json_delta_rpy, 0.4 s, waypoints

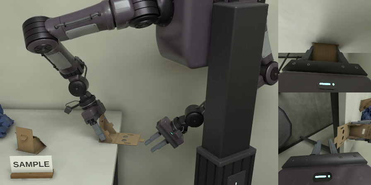R 171 106 -18, 49 57 -66, 43 51 75, 25. L 288 242 21, -32 -35 -88, 74 -67 -1, 70. Base. Camera -831 787 660, 79 -49 -36, -53 -85 1

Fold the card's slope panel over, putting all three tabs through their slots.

{"right": {"position": {"x": 7.7, "y": 9.1, "z": 36.3}, "rotation": {"roll": -0.2, "pitch": 0.2, "yaw": 0.0}}, "left": {"position": {"x": 0.0, "y": 0.1, "z": -0.5}, "grip": 0.61}}
